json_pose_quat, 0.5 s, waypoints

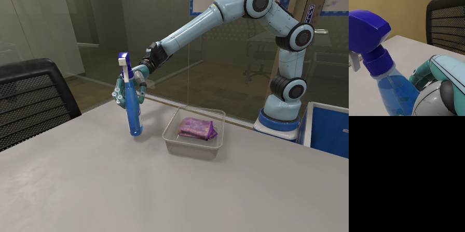R 693 646 162, -59 57 -57, 70 71 0, 41, tips 18 27 148, 24 84 149, 4 86 149, -15 85 145, -33 82 130. Camera 225 1054 443, 49 -71 -50, -83 -56 -2
{"arm": {"position": [0.693, 0.646, 0.162], "rotation": [0.428, -0.335, -0.821, -0.174], "gripper": 0.041, "thumb": [0.018, 0.027, 0.148], "index": [0.024, 0.084, 0.149], "middle": [0.004, 0.086, 0.149], "ring": [-0.015, 0.085, 0.145], "little": [-0.033, 0.082, 0.130]}}

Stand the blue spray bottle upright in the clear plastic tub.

{"arm": {"position": [0.639, 0.632, 0.226], "rotation": [0.446, -0.217, -0.861, -0.114], "gripper": 0.026, "thumb": [0.021, 0.062, 0.136], "index": [0.024, 0.064, 0.144], "middle": [0.006, 0.075, 0.146], "ring": [-0.015, 0.079, 0.144]}}
